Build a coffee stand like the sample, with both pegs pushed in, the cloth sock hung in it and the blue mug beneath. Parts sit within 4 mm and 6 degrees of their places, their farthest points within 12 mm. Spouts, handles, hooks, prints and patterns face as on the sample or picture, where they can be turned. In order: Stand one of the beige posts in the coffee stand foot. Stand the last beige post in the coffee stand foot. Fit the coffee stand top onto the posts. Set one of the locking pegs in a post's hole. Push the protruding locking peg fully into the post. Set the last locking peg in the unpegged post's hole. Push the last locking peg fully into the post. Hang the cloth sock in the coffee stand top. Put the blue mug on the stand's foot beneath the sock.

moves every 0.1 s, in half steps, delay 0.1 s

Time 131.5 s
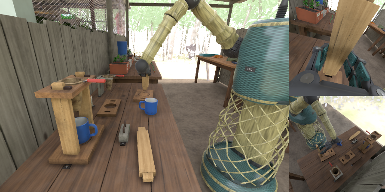C521 R501561536510538592599500489053e564443500

R502508499498502501500
R503516500
R501516502500502500500
R500514500
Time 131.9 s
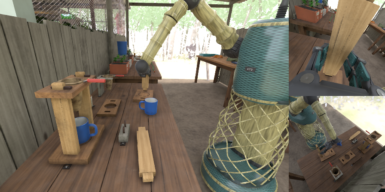C521 R501564536511539592599500488053e563444500

R502516499
R502522499
R502528499
R500534500497500500500
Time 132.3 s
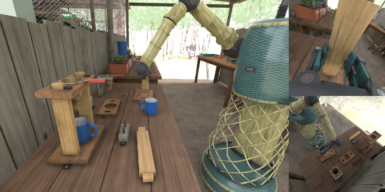C521 R501568536511538592599501487053e562448499

R498536501494500499500
R500530500493500500500
R502522499491500502500
hold
